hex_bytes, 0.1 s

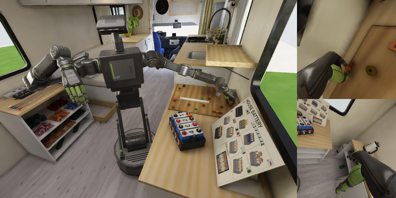R -352 344 565, -1 100 0, 56 0 -83, 96, tips 15 -12 123, 21 106 124, 4 106 125, -13 107 122, -28 104 102. L 628 700 910, 18 95 26, -82 0 57, 2, tips 16 -39 123, 15 -69 126, 7 -44 67, -9 -40 59, -21 -39 54. Base. Camera 726, -4 56 83, 100 7 0

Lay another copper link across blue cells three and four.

7FE7FB7FF80080080000080080080080080080080080080080080080080080080084686275E8247FF882FFF7F881B8137F97F280F8008007EF8008008007FB7F27F2800800800
